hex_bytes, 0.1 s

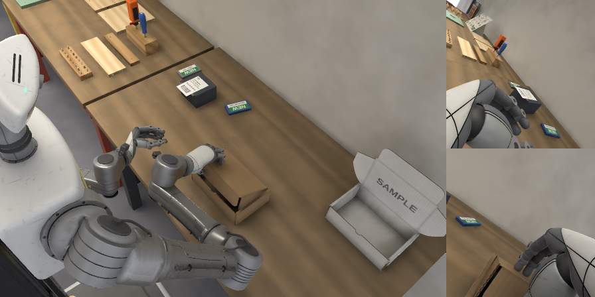R -19 1052 799, 27 92 29, 71 -39 58, 48, tips 13 16 134, 24 79 135, 6 81 135, -11 78 131. L -187 1022 888, 89 31 34, 36 0 -93, 18, tips 16 -33 135, 25 -68 136, 7 -68 135, -11 -68 131. Base. Camera 1176, 2 77 64, 100 -3 0

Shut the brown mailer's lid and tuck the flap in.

7FF7D684473E7F9808AFA800800800800800800800800800800800800800800800800800800D3D800800800800800800800800800800800800800800800
